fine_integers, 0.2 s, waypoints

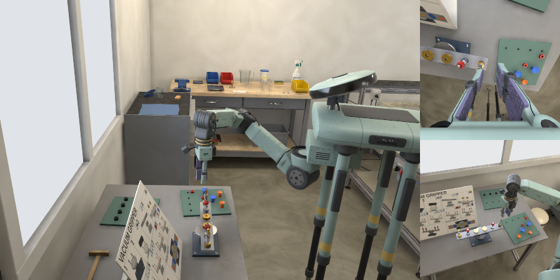R 626 196 204, 0 0 -100, 42 -91 0, 27. Base. Camera 345 1441 860, 19 -91 -36, -98 -22 4
62616,19562,20432,-30661,-6813,19,2701,0,0,0

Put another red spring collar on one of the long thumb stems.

65265,13818,18432,-30680,-6622,-26,2701,1,0,0
